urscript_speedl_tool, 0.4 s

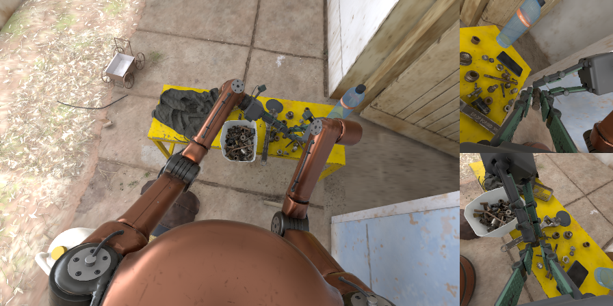R 257 808 403, -31 85 42, 48 -24 84, 20. L 219 804 424, 83 43 -35, -1 -63 -78, 21. Camera 1421, 0 93 36, 100 0 0

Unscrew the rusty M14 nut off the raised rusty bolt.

speedl(in_tool([0.000, 0.001, 0.000, 0.00, 0.00, 0.00]), a=5) # right
rq_move(254) # right
speedl(in_tool([0.001, 0.001, 0.000, -0.01, 0.00, 0.00]), a=5) # left
rq_move(197) # left
